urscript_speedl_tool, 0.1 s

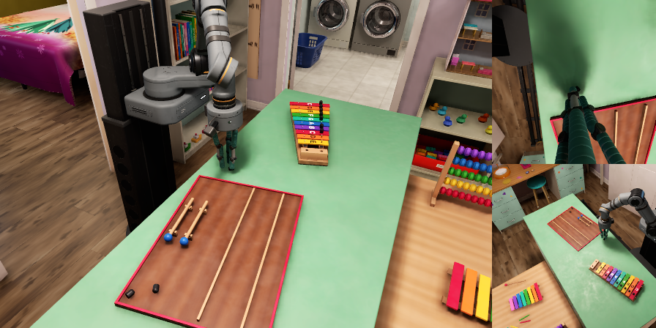R -45 631 892, 3 100 0, 95 -3 30, 21. Base. Camera 665, 1 58 81, 100 -2 0

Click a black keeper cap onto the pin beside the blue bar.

speedl(in_tool([0.009, -0.002, 0.023, 0.00, 0.00, 0.00]), a=5)
rq_move(214)
set_base([0.000, 0.000, 0.00])
